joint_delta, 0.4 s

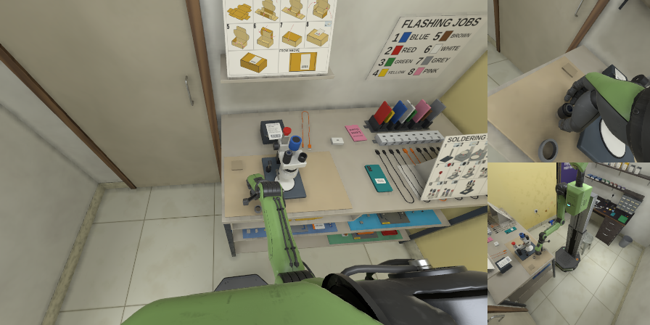R joints 3 -7 84 -51 -11, 503 -90 49, 0 0 -100, 99 17 0, 41, tips 15 19 124, 24 74 125, 6 74 125, -10 40 66. Torso joints 917. Base. Camera 122 -8 822, 57 -6 -82, -11 -99 0

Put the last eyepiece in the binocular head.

R500500500501500489t500505500i500495500m500495500r500500499 B500500500
